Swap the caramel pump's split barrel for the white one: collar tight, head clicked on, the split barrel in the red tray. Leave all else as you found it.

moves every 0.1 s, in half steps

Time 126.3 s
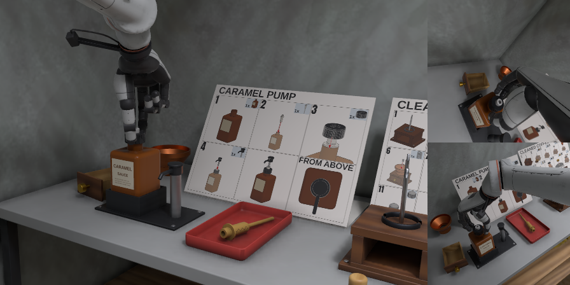C513 R454559519501600500496500600054t521529677i533604678m509605678r486557594l470556584e410475398

R502500498502446502500
R502498498500442502500
R502500498498436502500
R500502498498428502500t500501500i500499500
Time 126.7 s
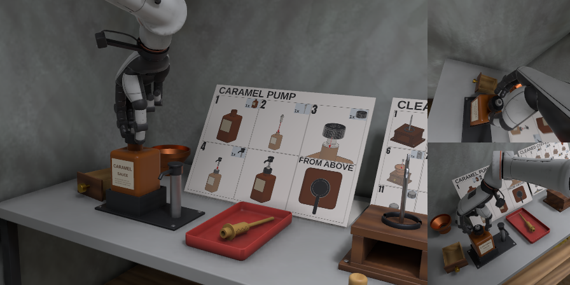C513 R454559519502600501452500588054t521529677i533604678m509605678r486557594l470556584e416476406

R502502500498420502500t500507500i500493500m500494500
R502500500497412503500t500511500i500489500m500489500
R502500498497428503500t500505499i500497499m500498499r500500499
R500500498497458503500t501516496i499493498m500494498r500501496l500500497
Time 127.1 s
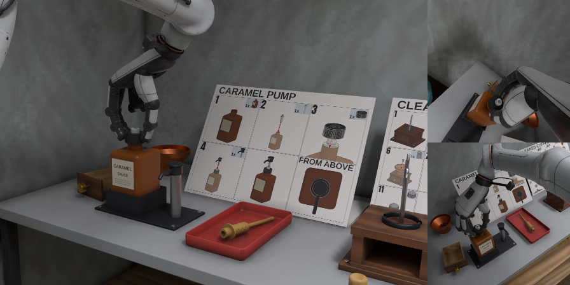C513 R455559520501600502413500549040t522536676i533597678m509598677r486557593l470556584e427482421

R498500500495482503500t502528492i499488497m499490496r500500496
R498498500496490501500t502534489i498484496m499485495r500500496l501501496
R498498500498508502500m499488496r500500496l501501496
R498498500500536502500t502535488i498483495m500486495r500500496
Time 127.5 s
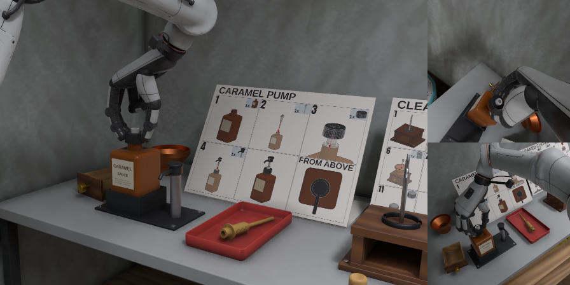C513 R455559520500600500413500550034t522539676i533595677m508595676r486557587l470557579e429483424

R498498500500560500500m500486496r500501496l500501497
R497498497500576500500t503534489r500501496l500501497
R497496497502582498500m499487496r500501496l500501497
R497496497504578499500t504532490i498485496r499501496l500501497
